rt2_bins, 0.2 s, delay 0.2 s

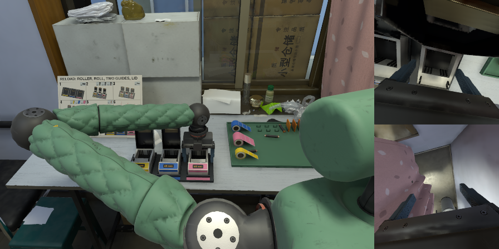R 755 -519 277, 0 0 -100, 0 -100 0, 110. L 554 295 41, 0 0 -100, 0 -100 0, 98. Base. Camera -219 263 726, 83 8 -56, 6 -100 -4

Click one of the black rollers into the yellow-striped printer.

0 128 128 128 128 128 128 0 128 128 149 128 128 128 28 128 128 128
